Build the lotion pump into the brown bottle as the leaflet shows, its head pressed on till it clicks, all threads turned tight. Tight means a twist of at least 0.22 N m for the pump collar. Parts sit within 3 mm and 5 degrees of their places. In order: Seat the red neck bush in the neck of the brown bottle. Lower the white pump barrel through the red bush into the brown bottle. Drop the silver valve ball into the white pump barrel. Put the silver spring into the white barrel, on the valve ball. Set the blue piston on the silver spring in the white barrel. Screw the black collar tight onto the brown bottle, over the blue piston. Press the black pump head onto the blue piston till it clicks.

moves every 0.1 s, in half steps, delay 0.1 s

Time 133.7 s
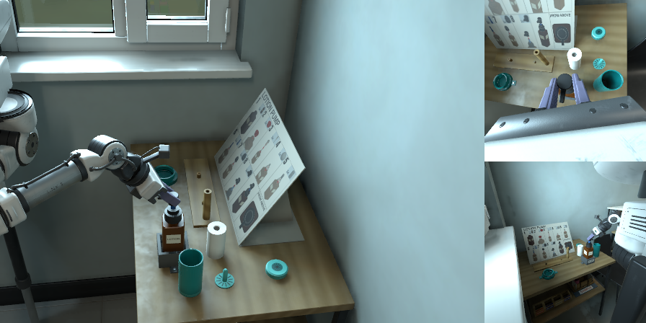C536 R477712492557576531548499412027e377679413

R501526502498498507500
hold
hold
R501516502
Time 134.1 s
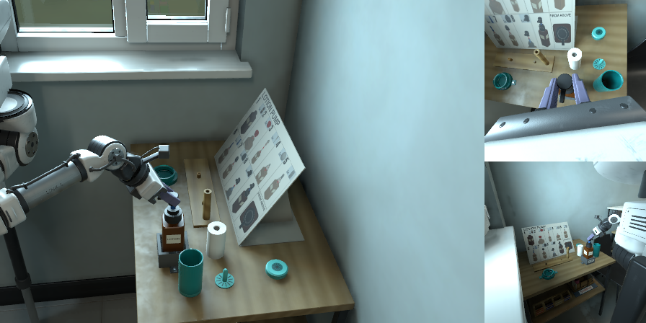C536 R477712492557576531548499413027e377679413

R501508502498500507525
R501506502
R498506501500500503500
R498506501
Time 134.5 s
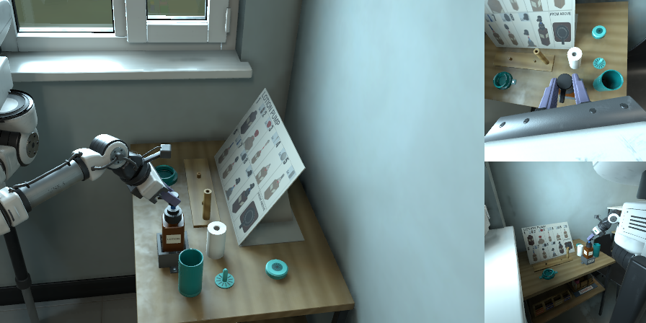C536 R477712492556577531549500413027e378678413

hold
hold
R500500500
hold
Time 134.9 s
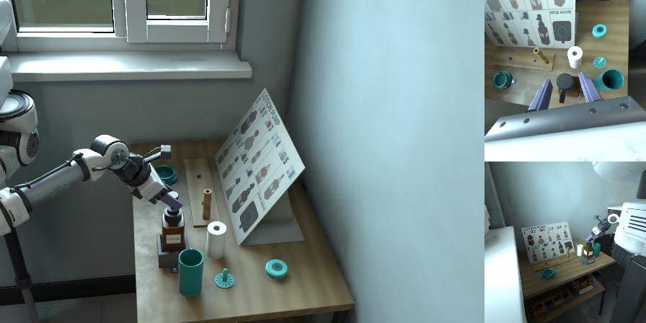C536 R477713492555578531549500413052e378679413

R500498500
R500482500
R502462499
R499440498497500505500e509456505
R494426499493500511508e515436509
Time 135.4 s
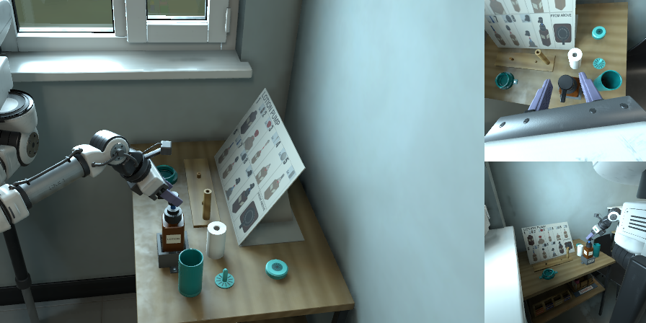C536 R477707492555578530548500413052e379674414

R484428500491500518500e521432513
R476436502489500522500e521434516
R476450502491500518500e514448514
R481464502493500511500e506466511
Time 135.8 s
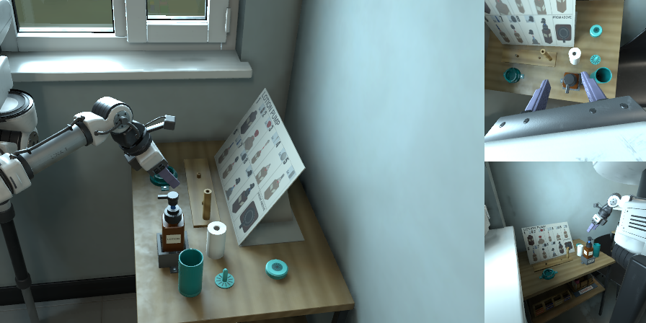C536 R474693492545586525548500412060e382663416

R490482500
hold
hold
hold
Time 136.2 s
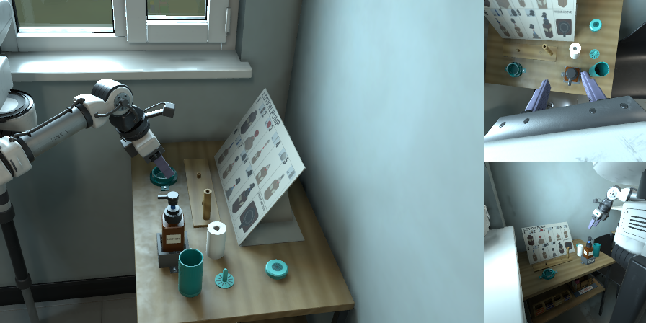C536 R471689492541588522548499413060e383658418

R500500500
hold
hold
hold
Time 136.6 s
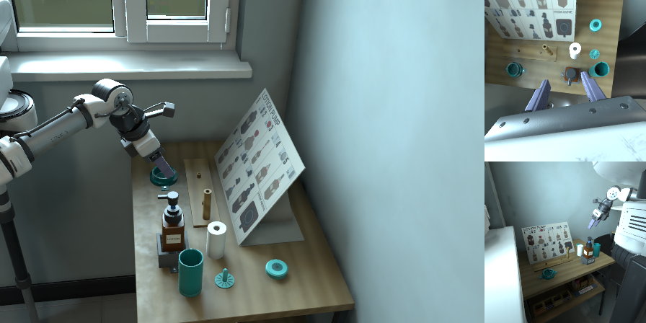C536 R471689492541588522548500413060e383658418

hold
hold
hold
hold
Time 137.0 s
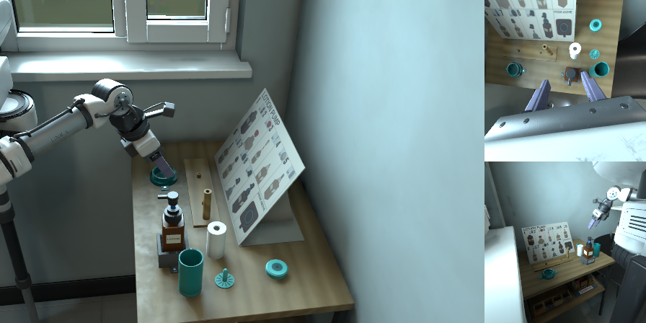C536 R471689492541588522548500412060e383658418

done
